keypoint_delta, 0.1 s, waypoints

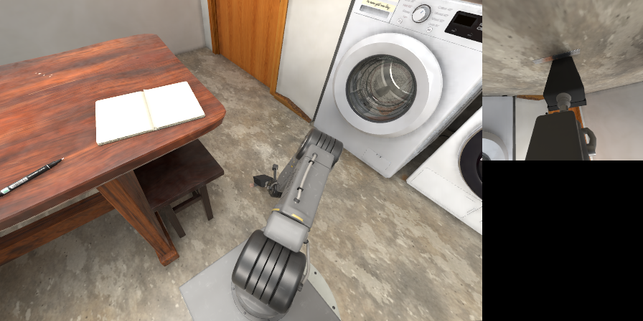R 137 918 613, -14 75 65, -98 0 -21, 0. Base. Head -35 50. Camera 1064, 0 77 64, 100 0 0

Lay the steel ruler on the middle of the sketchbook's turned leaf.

R502498485499502497499502496 B500500500
